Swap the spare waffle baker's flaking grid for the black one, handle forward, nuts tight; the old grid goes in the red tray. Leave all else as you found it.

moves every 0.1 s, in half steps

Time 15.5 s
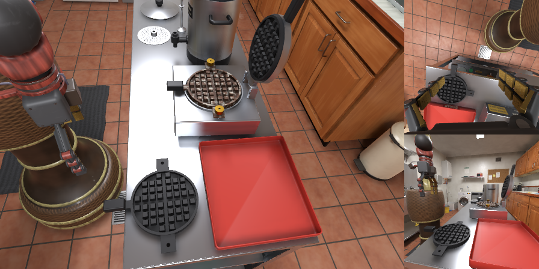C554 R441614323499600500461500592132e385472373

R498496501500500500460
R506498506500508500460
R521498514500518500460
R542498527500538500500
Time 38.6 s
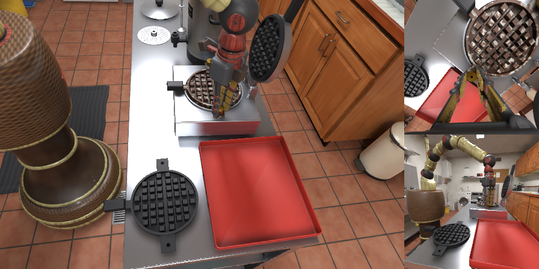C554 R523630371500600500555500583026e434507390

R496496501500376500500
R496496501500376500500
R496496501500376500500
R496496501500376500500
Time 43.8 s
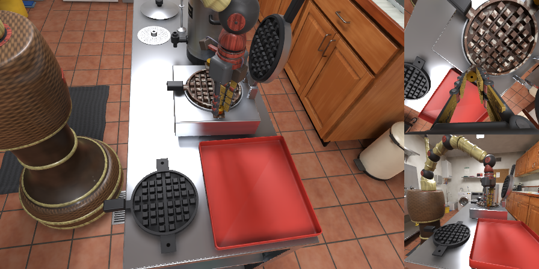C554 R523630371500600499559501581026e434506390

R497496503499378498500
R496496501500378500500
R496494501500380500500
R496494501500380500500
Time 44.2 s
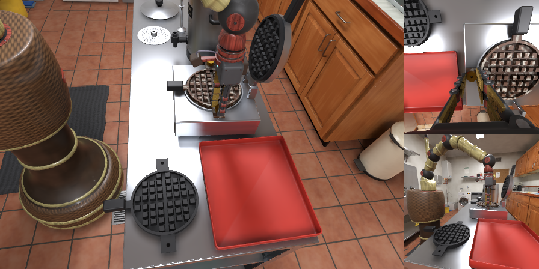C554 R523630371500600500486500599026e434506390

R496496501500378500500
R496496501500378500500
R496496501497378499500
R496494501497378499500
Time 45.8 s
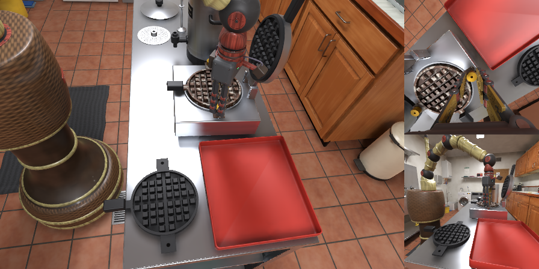C554 R523629371500600500454500411026e434506390

R496486501500518500500
R496476501500538500500
R496468501500564500500
R494466502500582500500
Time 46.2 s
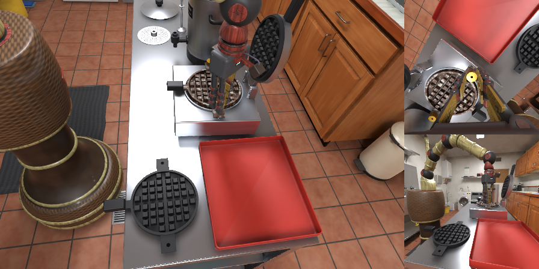C554 R523624371500600500426500432026e432504390

R475474501500588500500
R456484499500590500500
R444492496500594500500
R444494496501600502500
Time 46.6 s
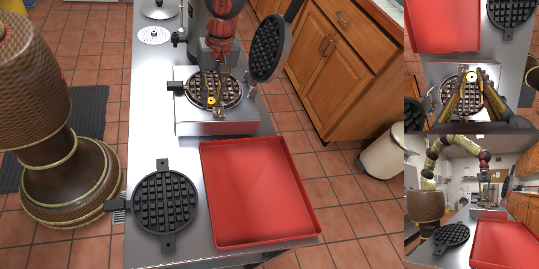C554 R514622370500600500400500493026e427498390

R447498498503602501500
R449500499501602502500
R448500500501602502500
R448502500501604502500
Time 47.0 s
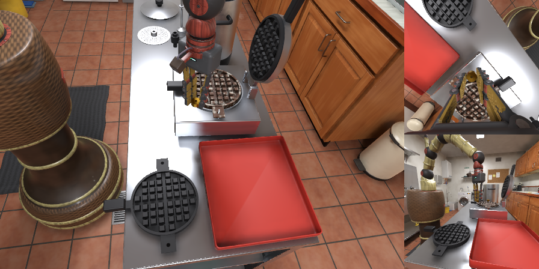C554 R504623370500600500422500563026e421492390

R456516499500604500500
R464534499500596500500
R479542500501566502500
R492540500501534502500
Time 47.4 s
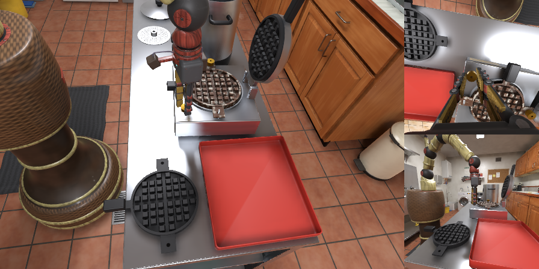C554 R498629370500600500467500594026e420492390

R498530501500512500500
R496520501499504498513
R496506501
hold
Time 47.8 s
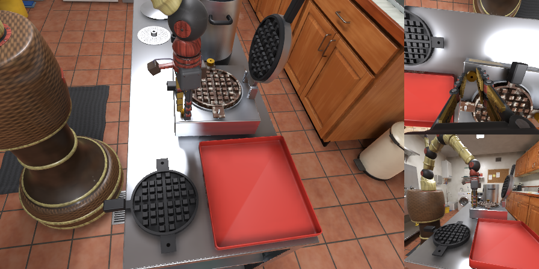C554 R498634370500600500473500596026e421495389

hold
hold
hold
hold
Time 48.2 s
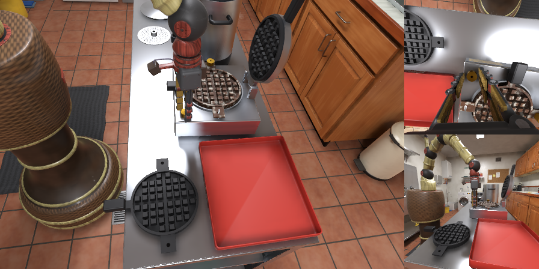C554 R498635370500600500472500596039e422495389

hold
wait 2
R496484501500508500500
R496470501500518500500
R498460501500530500500
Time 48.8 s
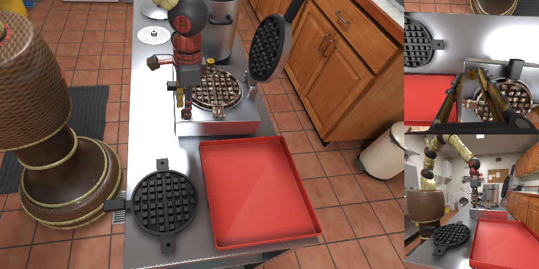C554 R498631370500600500481500598039e420493390

R497458503500538500505
R502452512500534500500
R508450527500526500500
R518464557500528500500
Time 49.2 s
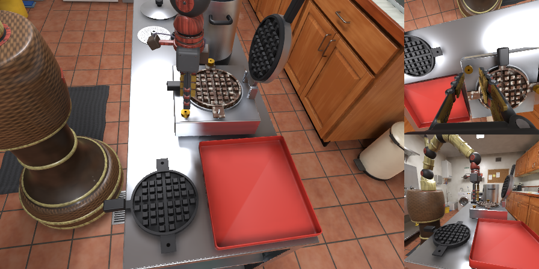C554 R499622373500600500504500600042e417489392

R527484588500536500500
R533496605502544499500
R534498609502548499500
R534498609502552499500
